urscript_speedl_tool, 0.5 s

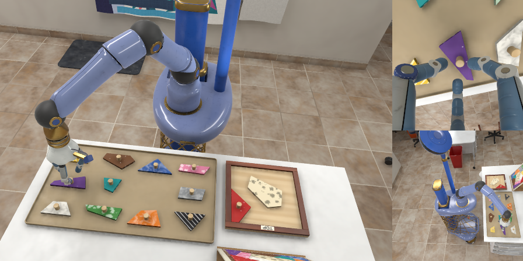R -342 820 581, -2 100 -2, -77 -3 -63, 35, tips 0 -25 146, 22 13 146, -22 13 146. Base. Camera 1788, 5 72 70, 100 -7 0

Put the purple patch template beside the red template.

speedl(in_tool([-0.003, 0.001, 0.003, 0.02, -0.01, -0.01]), a=5)
rq_move(193)
set_thumb([0.000, 0.000, 0.000])
set_index([0.000, 0.000, 0.000])
set_middle([0.000, 0.000, 0.000])
set_base([0.000, 0.000, 0.000])
